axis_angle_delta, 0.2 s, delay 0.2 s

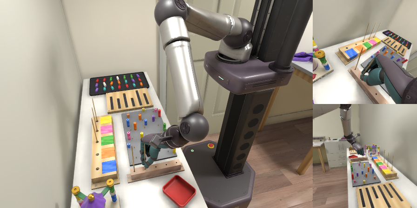R 530 281 60, 31 13 -94, 38 -92 0, 0, tips 15 39 124, 16 54 126, 7 44 73, -10 41 65, -21 39 58. Base. Camera 614 699 611, -23 -78 -59, -96 29 -1

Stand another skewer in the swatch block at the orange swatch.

position: 0.0 0.0 0.9; thumb: 0.0 0.5 -0.2; index: 0.1 -0.7 -0.2; middle: 0.0 0.0 -0.4; ring: 0.0 0.0 -0.3; little: 0.0 0.1 -0.3
base: 0.0 0.0 0.0
